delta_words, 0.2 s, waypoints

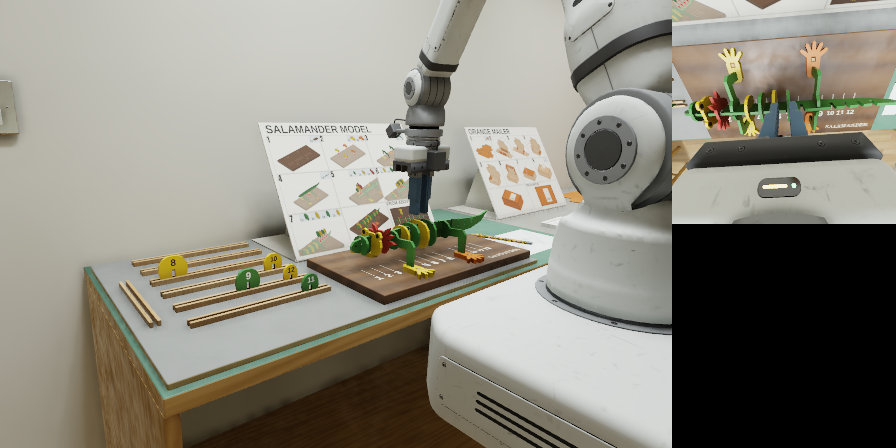R 166 172 850, 0 100 1, 78 -1 62, 14. Base. Camera 293, 1 24 97, 100 -2 0

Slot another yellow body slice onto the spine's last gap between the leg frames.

R left 37 up 22 near 12 ccw 7 B500500500
